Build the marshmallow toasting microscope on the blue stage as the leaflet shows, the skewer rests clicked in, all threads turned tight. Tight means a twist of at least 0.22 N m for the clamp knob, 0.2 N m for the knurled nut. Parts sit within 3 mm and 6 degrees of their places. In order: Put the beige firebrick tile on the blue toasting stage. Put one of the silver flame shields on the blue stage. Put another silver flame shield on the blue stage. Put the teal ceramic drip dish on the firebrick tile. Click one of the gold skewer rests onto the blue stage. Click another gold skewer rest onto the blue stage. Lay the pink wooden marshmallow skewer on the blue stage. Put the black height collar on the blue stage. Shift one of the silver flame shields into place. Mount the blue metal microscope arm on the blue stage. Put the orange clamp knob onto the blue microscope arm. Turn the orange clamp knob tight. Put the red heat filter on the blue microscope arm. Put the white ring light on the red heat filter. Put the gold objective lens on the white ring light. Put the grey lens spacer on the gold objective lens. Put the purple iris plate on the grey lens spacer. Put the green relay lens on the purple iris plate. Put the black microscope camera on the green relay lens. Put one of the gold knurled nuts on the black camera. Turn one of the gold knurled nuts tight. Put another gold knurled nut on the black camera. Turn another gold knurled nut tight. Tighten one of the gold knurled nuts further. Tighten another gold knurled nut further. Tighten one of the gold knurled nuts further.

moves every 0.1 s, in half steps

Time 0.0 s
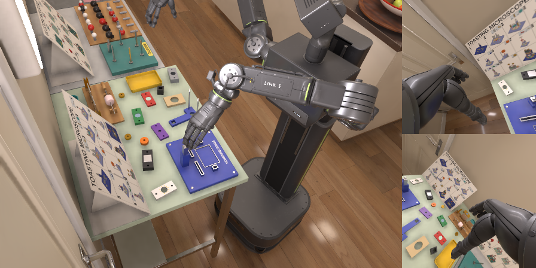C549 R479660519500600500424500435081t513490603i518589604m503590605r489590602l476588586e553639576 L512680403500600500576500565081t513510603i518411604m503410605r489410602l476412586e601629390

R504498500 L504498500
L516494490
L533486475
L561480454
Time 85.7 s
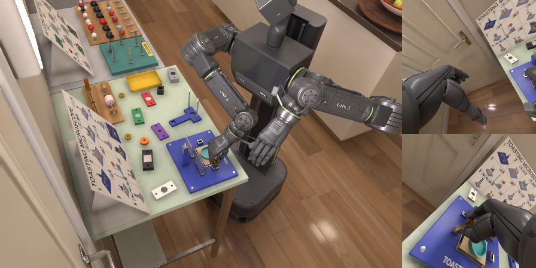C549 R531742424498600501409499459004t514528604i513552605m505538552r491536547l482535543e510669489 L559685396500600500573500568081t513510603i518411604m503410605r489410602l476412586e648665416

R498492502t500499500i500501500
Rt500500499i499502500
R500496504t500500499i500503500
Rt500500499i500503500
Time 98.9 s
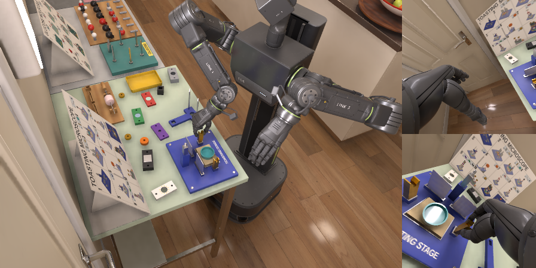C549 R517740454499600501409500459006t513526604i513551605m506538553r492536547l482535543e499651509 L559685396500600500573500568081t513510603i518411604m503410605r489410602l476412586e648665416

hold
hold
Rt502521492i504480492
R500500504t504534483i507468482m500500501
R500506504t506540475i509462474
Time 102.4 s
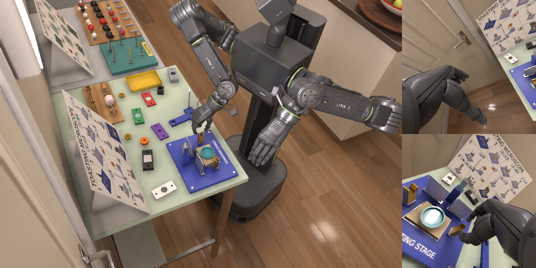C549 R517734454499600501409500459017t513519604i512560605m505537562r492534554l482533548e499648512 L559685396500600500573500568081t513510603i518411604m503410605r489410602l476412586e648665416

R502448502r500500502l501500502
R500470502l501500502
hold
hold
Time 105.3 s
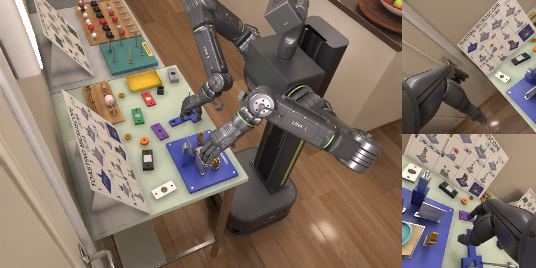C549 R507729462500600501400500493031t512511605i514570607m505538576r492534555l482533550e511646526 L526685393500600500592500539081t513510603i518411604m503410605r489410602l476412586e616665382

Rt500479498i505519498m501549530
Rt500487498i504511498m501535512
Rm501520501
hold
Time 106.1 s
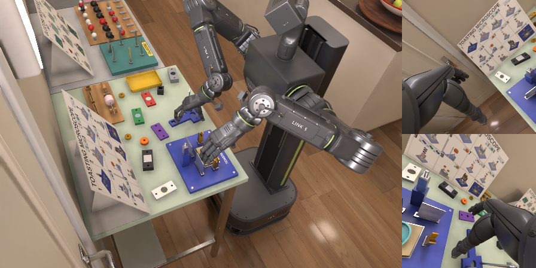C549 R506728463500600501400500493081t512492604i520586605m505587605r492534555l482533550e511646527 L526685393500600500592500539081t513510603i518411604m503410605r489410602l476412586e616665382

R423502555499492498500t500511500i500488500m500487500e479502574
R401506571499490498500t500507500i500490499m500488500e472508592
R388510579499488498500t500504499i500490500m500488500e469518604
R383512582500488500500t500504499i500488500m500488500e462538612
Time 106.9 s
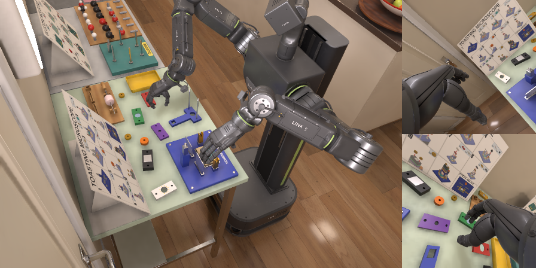C549 R473731485502600501402502480035t512514605i520561605m505562605r492534555l482533550e500658560 L526685393500600500592500539081t513510603i518411604m503410605r489410602l476412586e616665382

R378514586500488500500t501516496i499490498m500490497r500500498l500500499e482594602
R380514586500488500500t500503500i500501500m501500500r500499500l500500501e491584586
R380514586500488500500t501513497i500496499m500496499r500500499l500500499
R380514586500488500500t500496501i501505501m500505502r500500501l500500501
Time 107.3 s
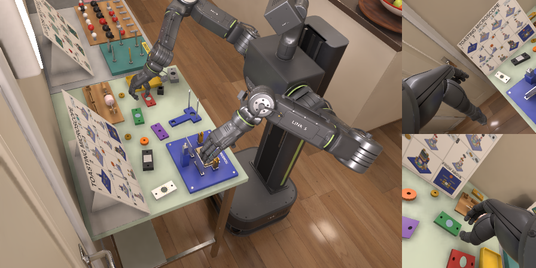C549 R454734498503600501404503474021t513523603i520557605m505557604r492534555l482533550e498671575 L526685393500600500592500539081t513510603i518411604m503410605r489410602l476412586e616665382

R379514584498488501500i500503501
R379514584499488503500
R379512582499486503500
R379512582501488502500e493526498
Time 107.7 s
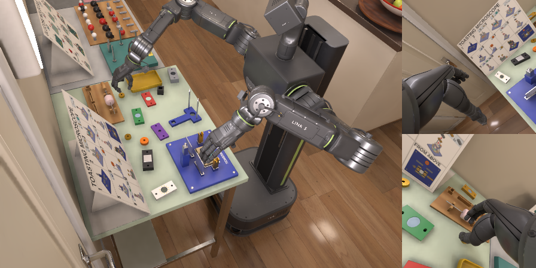C549 R434736511503600501406503467028t513519604i520560606m505560605r492534555l482533550e498678580 L526685393500600500592500539081t513510603i518411604m503410605r489410602l476412586e616665382

R381512581500488500500e484528482
R384512578500488500500e480532471
R401518566499490503500e477536467
R424524551499492503500e479534467
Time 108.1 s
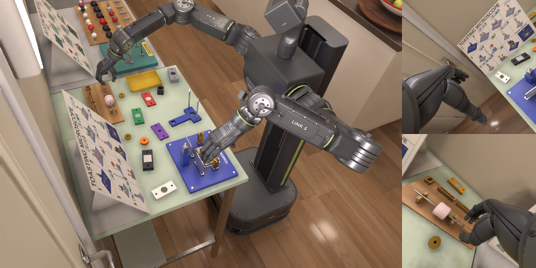C549 R416739524504600501408505461028t513519604i520560606m505560606r492534555l482533550e495683577 L526685393500600500592500539081t513510603i518411604m503410605r489410602l476412586e616665382

R455520529
hold
R494502502
hold
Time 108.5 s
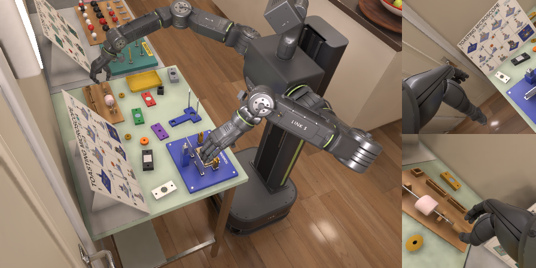C549 R410742528504600501409504459028t513519604i520560606m505560606r492534555l482533550e494686575 L526685393500600500592500539081t513510603i518411604m503410605r489410602l476412586e616665382

hold
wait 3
R503496497
hold
R503496497
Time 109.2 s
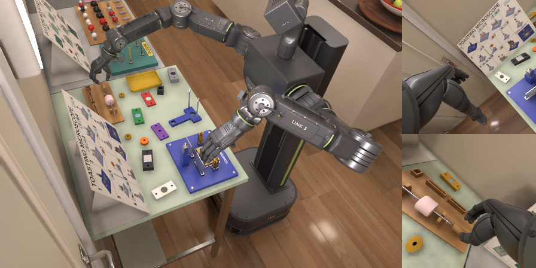C549 R410742527503600501409503459028t513519604i520560606m505560606r492534555l482533550e494686574 L526685393500600500592500539081t513510603i518411604m503410605r489410602l476412586e616665382

hold
hold
hold
R502516499500498500500
R500534500500496500500
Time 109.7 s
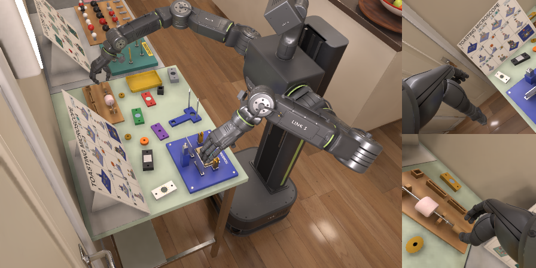C549 R410742527503600501409503459028t513519604i520560606m505560606r492534555l482533550e494686574 L526685393500600500592500539081t513510603i518411604m503410605r489410602l476412586e616665382

R501548502
R501550502
R503534501
hold
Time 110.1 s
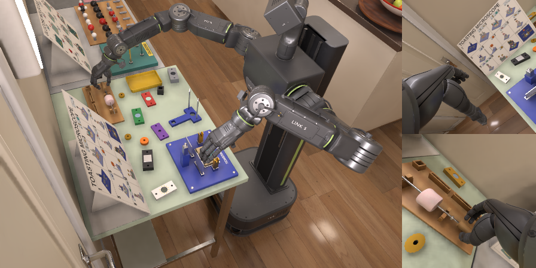C549 R410749527504600501410504457028t513519604i520560606m505560606r492534555l482533550e493690573 L525685393500600500592500539081t513510603i518411604m503410605r489410602l476412586e616665382

hold
hold
R503500501
hold
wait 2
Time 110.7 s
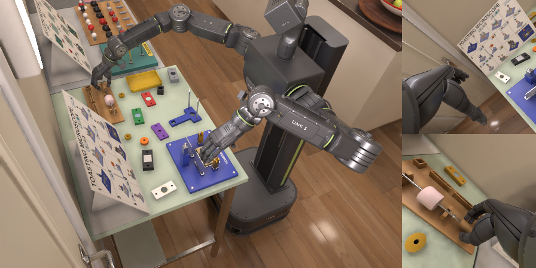C549 R410750527503600501410504457028t513519604i520560606m505560606r492534555l482533550e493690574 L526685393500600500592500539081t513510603i518411604m503410605r489410602l476412586e616665382

hold
R503498501
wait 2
Rt500504501i500494500m500494500
hold
Rt500505500i500494500m500494500
Rt500506500i500494500m500494500
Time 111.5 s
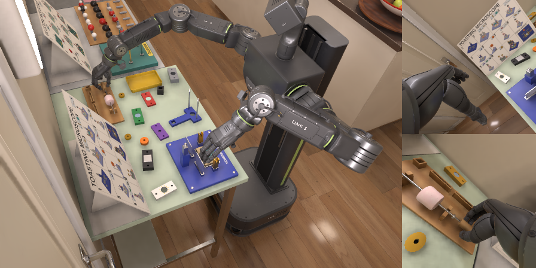C549 R410750527503600501410504457019t513523605i520554606m505555606r492534555l482533550e493690574 L526685393500600500592500539081t513510603i518411604m503410605r489410602l476412586e616665382

Rt500506500i500494500m500494500
Rt500505500i500494500m500494500
Rt500503499i500497499m500498499
Rt500509497i499496498m500497498r500500499l500500499
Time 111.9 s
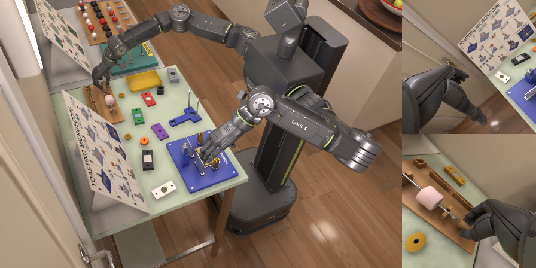C549 R410750527503600501410504457012t513525605i520550606m505550606r492534555l482533550e493690574 L526685393500600500592500539081t513510603i518411604m503410605r489410602l476412586e616665382

Rt501515495i499494497m500495497r500500497l500500498
Rt502517494i499492497m500493497
R503494501l501500498
R503486501m499492497r500500498l501500498
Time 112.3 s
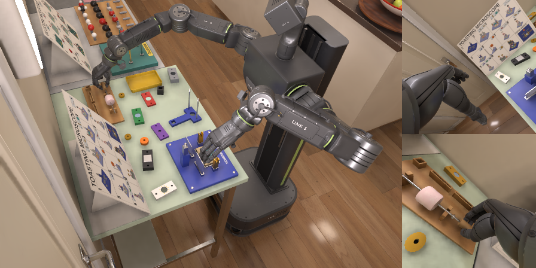C549 R410750527503600501410504457010t513527604i521550605m506550605r492534553l482533548e493690574 L526685393500600500592500539081t513510603i518411604m503410605r489410602l476412586e616665382

R503468501i498491497r500500498
R504444499
R518426490r500500498l500500498
R544418474e517452520
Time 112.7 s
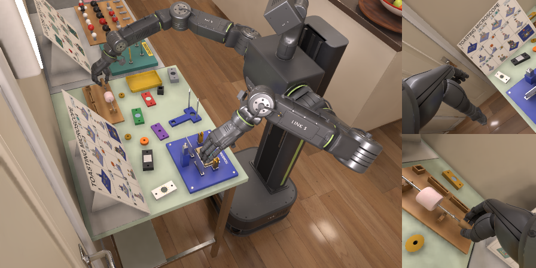C549 R410744527503600501410503457010t513527604i520550605m505550605r492534551l483533546e494687575 L526685393500600500592500539081t513510603i518411604m503410605r489410602l476412586e616665382

R572426457
R599446442r500501498l500500498
R615466431498500501500
R624480426
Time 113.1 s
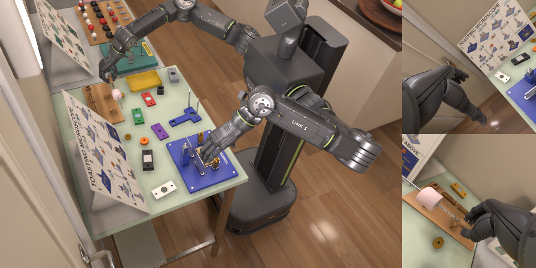C549 R423734519503600501410503457010t513527604i520550605m505550605r492534548l482533544e497680580 L526685393500600500592500539081t513510603i518411604m503410605r489410602l476412586e616665382

R625486423e515472514
R627486423r499501499l500501499e509474503
R627488423e506470492
R629488422e501472483
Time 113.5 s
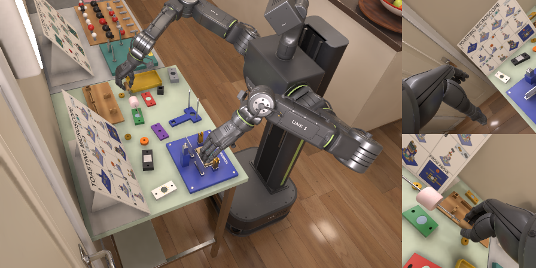C549 R442732507502600500410502457010t513527604i520550605m505550605r492535547l482534543e500676582 L526685393500600500592500539081t513510603i518411604m503410605r489410602l476412586e616665382

R627488423497500499500e498470473
R626486421e493470464
R626488421e490468455
R627488423t500506498r500501500l500501500e488464443
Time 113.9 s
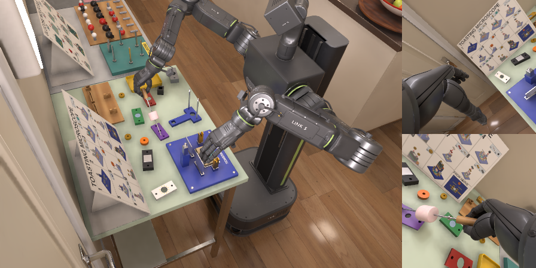C549 R462730494502600499409501458000t514537601i519544604m505543603r491535547l482534543e499671577 L526685393500600500592500539081t513510603i518411604m503410605r489410602l476412586e616665382

R627488423e489462432
R627488423498498501500t499495503i501499501m500499502r500498508l501498507e491460423
R627488423t499497503e494460412
R627488423i500498501e497458403
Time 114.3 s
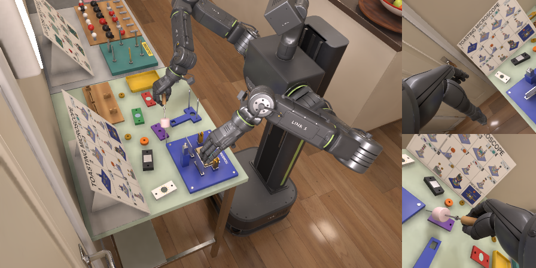C549 R481728481501600499410501457000t513534604i520544605m505543605r491534553l482533548e498664566 L526685393500600500592500539081t513510603i518411604m503410605r489410602l476412586e616665382

R625488423t500502501i500497501l500500502e510446390
R625488425497500499500t500503499i499499499m500499499e526432381
R625492425t501508497i498496498m500496498r500501498l500501499e544422373
R624502426497500499500t501515493i498491496m500492496r500500497l501500498e548436372
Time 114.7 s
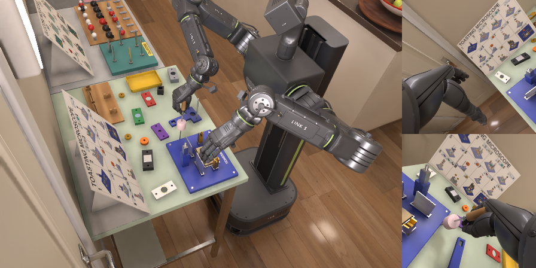C549 R501726469501600498410500457000t513536604i519543605m505542605r491534555l482533550e501654548 L526685393500600500592500539081t513510603i518411604m503410605r489410602l476412586e616665382

R602518439l501500498e538464386
R569542460t501512495m499494497r500500498l501500498e518498409
R538550480r500500498l500500498e502514439
Rr500500498l500500498
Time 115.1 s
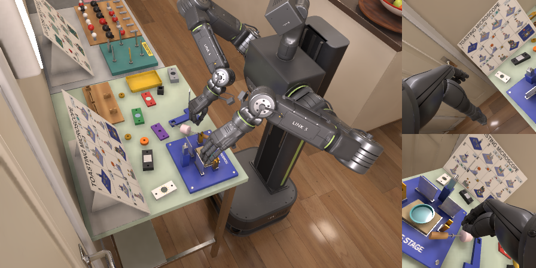C549 R514731460501600498409500458000t514538603i520543605m505540604r492534552l483533547e505650531 L526685393500600500592500539081t513510603i518411604m503410605r489410602l476412586e616665382

R506518500r500500498l500500498
Rr500500498
Ri498494498r500501498l500501498
Rt499501500i499498500m500500501r500501498
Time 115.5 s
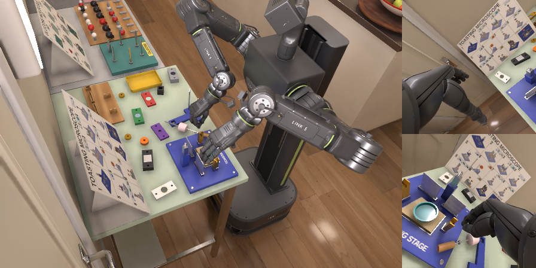C549 R515733460501600498410500457000t514538603i520543605m505540604r492534549l482533545e505651530 L526685393500600500592500539081t513510603i518411604m503410605r489410602l476412586e616665382

Rr500501499l500501499
Rt499501499i499498499r500501500l500501500 Lr500503501
Rm500499499r500501501l500500501 Li501500500m501500500r500520500l501510505
Rr500500502l500500502 Li502500500r501549484l504536503
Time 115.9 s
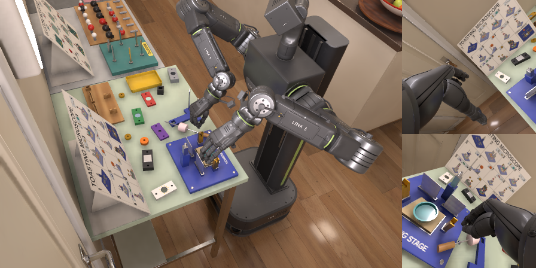C549 R515733460501600498410500457000t513535604i520543605m505540605r492535549l482534544e505651530 L526685393500600500592500539081t513510603i518411604m504410605r489424603l477418589e616665382

Lm502500500r502550462l506553484
Lr502531458l504541461
Rt500504500 Ll502517463
Ll501502482
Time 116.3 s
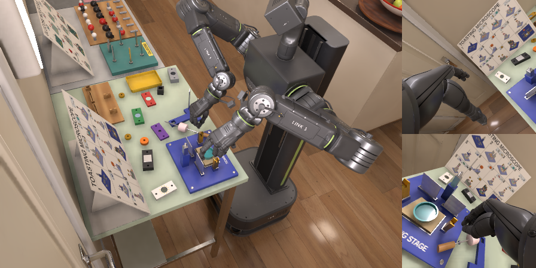C549 R515733460501600498410500457000t513536604i520543605m505540605r492535550l482534546e505651530 L526685393500600500592500539081t513511603i520411604m505410605r492466560l482468554e616665382

Lr500500495l501500495
R496496508t500503499 Lt500497501i500507501m500504500r500500496l500500497
R478488524500498500500 Lt500491501i500512501m500509500
R455482545500494500500i499497499 L500498506500504500500t500489501i500514500m500512500
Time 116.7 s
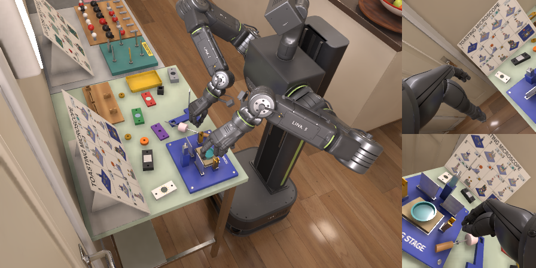C549 R513732462501600498410500457000t513536604i520543605m505541605r492535550l482534546e504651531 L526685393500600500592500539073t513505605i520421605m505417605r492467556l482468550e616665382

R432476570501490502500 L501500516498512501500t500488500i500512500m500512500
R414476588503488501500e484510637 L499504530497524499500t500489500i500512500m500512500
R404476595503488501500e492516649 L500512542496536499500t500488500i500513500m500512500
R401476598503486501500e501524652 L501518550496544499500t500487500i500507500m500512500
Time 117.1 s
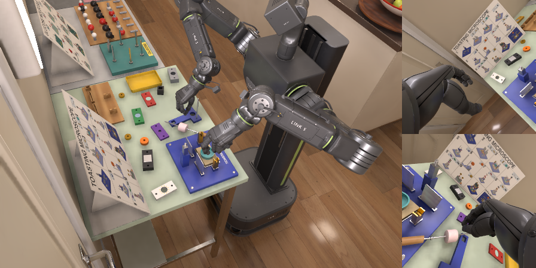C549 R500729475501600498413500451000t513536604i520543605m505541605r492535550l482534546e502653551 L525686397501600499597500526043t513490605i520437605m505432605r492467555l482468550e616665381

R399476599501486502500e505540651 L502524552496548499500t500489500i500505500m500505500
R399476599501486502500e507562649 L500526554496550499500t500497500m500505500
R397476601501488502500e509582642 L500528554496552499500t500497500m500503500
R401480598503488501500e513586624 L500526554494552500500t500494499i500504499m500505499
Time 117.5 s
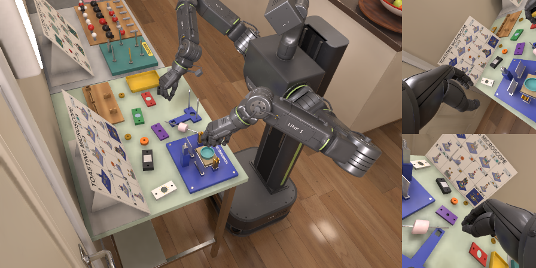C549 R483725490501600499417500445000t513536604i520543605m505541605r492535550l482534546e503661575 L525691405500600496600500499031t513483605i520440605m505439605r492467555l482468550e616667381

R414486587503490501500e519568595 L500526554494552500500t499500500i500501500m500501500
R433492569503492501500 L500526554496552501500t499500500
R461496542 L502528554496552501500t500501500
R481498521 L502528552496550501500i500499500
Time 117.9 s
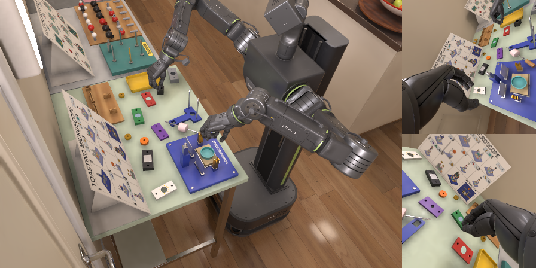C549 R473724500501600499419500441000t513536604i520543605m505541605r492535550l482534546e506670588 L525695414498600492596499470029t512481604i520440605m505440605r492467555l482468550e614669380

R494498506501498502500 L502528552496550501500
L502526552497550503500
L500526554497552503500
L502528554497552503500e477500499
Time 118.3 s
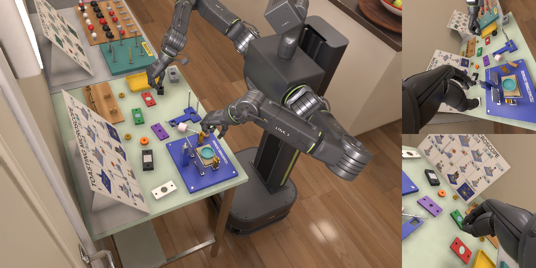C549 R472724501500600500420500441000t513536604i520543605m505541605r492535550l482534546e506671589 L525699422495599491584499445029t513481604i520440605m505440605r492467555l482468550e611670379

R503500501 L502528554497552503500
L502528554497552503500
L502526554497552503500
L502526552497550505500
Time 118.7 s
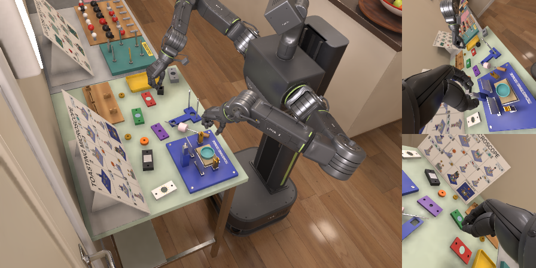C549 R472724501500600500420500441000t513536604i520543605m505541605r492535550l482534546e506671589 L525704431491599491565499424029t513481604i520440605m505439605r492467555l482468550e607670379

L502526552499550504500
L502528552499550504500
L502528552499552504500e457504503
L502528552499552504500
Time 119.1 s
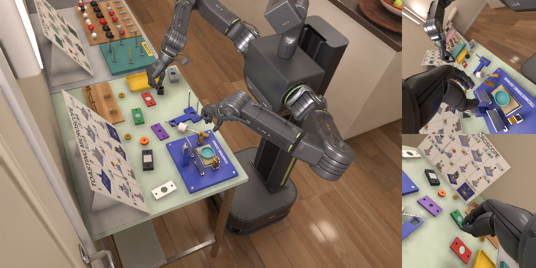C549 R472724501500600500420500441000t513536604i520543605m505541605r492535550l482534546e506671589 L524708439486599493541499409029t513481604i520440605m505439605r492467555l482468550e600671379

L502528552499552504500
L502528554499552504500
L502528552500550506500
L502526552500550506500
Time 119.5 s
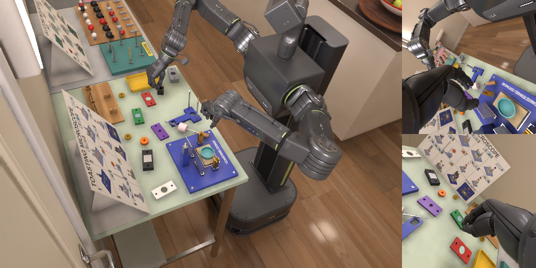C549 R472724501500600500420500441000t513536604i520543605m505541605r492535550l482534546e506671589 L524713447482598497514499401029t513481604i520440605m505439605r492467555l482468550e593672380

L502526552500550506500e445508513
L502528552502552506500
L501530550502552506500
L501536550502552506500
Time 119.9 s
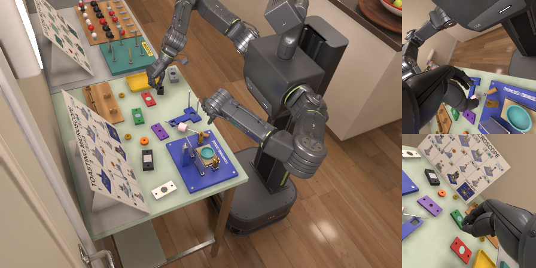C549 R472724501500600500420500441000t513536604i520543605m505541605r492535550l482534546e506671589 L524718455479598503485500401029t513481604i520440605m505439605r492467555l482468550e584674382

L501552550502550506500
L502572546501546504500e438536517
L502592535501536504500e448544514
L503604524501524502500e461548508
